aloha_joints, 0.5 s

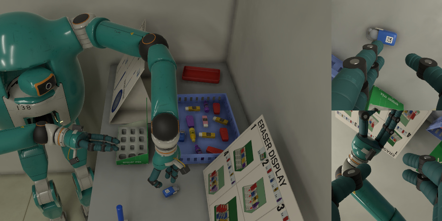R joints 78 29 -90 112 -33 -52 -19, 444 175 153, 63 78 -1, -64 50 -58, 39, tips 0 -29 145, 12 28 147, -12 28 147. L joints 97 52 -97 59 -73 82 -50, 579 303 89, -6 8 -100, 27 -96 -9, 27, tips 0 32 144, 12 -13 156, -12 -10 156. Torso joints 485. Base. Camera 1104 35 862, -68 34 -65, 43 90 2
[1.701, 0.900, -1.696, 1.024, -1.275, 1.430, -0.872, 0.21, 0.000, 0.032, 0.144, 0.012, -0.013, 0.156, -0.012, -0.010, 0.156, 1.355, 0.504, -1.573, 1.948, -0.570, -0.903, -0.326, 0.31, 0.000, -0.029, 0.145, 0.012, 0.028, 0.147, -0.012, 0.028, 0.147, 0.485, 0.000, 0.000, 0.000]

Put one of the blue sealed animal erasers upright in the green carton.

[1.656, 1.005, -1.612, 1.194, -1.378, 1.324, -1.687, 0.21, 0.000, 0.032, 0.144, 0.012, -0.013, 0.156, -0.012, -0.010, 0.156, 1.355, 0.504, -1.573, 1.948, -0.570, -0.903, -0.326, 0.31, 0.000, -0.029, 0.145, 0.012, 0.028, 0.146, -0.012, 0.028, 0.146, 0.485, 0.000, 0.000, 0.000]
